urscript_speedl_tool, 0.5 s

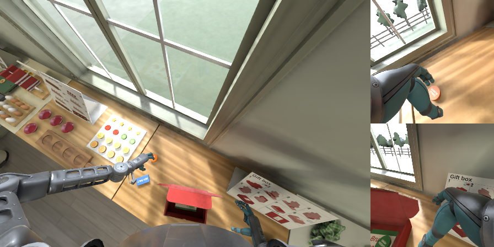R 253 743 -204, -51 84 18, 34 0 94, 96, tips 15 -12 123, 24 106 124, 6 106 125, -10 41 66. L -245 860 50, 10 98 -15, -53 -7 -84, 67, tips 15 -6 125, 24 -88 125, 6 -88 125, -10 -40 66. Base. Head 0 69. Camera 963, 0 93 36, 100 0 0

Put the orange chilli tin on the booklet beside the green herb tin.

speedl(in_tool([0.000, 0.000, 0.000, 0.00, 0.00, 0.00]), a=5) # right
rq_move(0) # right
set_thumb([0.000, 0.000, 0.000]) # right
set_index([0.000, 0.000, 0.000]) # right
set_middle([0.000, 0.000, 0.000]) # right
set_ring([0.000, 0.000, 0.000]) # right
speedl(in_tool([-0.030, -0.084, 0.037, 0.11, -0.29, 0.00]), a=5) # left
rq_move(76) # left
set_thumb([0.000, 0.000, 0.000]) # left
set_index([0.000, 0.000, 0.000]) # left
set_middle([0.000, 0.000, 0.000]) # left
set_ring([0.000, 0.000, 0.000]) # left
set_base([0.000, 0.000, 0.000])
set_head([0.00, 0.00])
